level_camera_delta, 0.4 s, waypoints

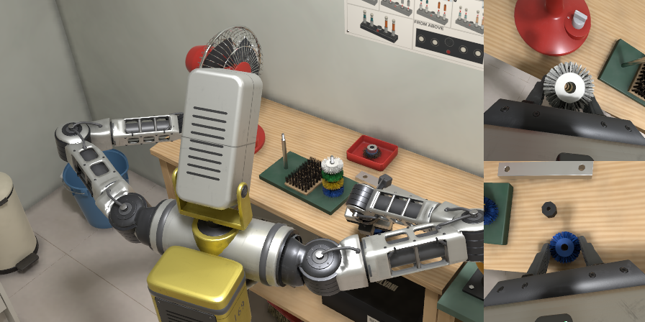R 201 1214 1219, 23 87 44, 89 0 -45, 54. L -202 1159 1494, 22 87 45, 90 0 -43, 56. Base. Camera 1247, -7 62 78, 99 11 0

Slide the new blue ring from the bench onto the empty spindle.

R423395581500511500490 L500500500500500500490 B500500500
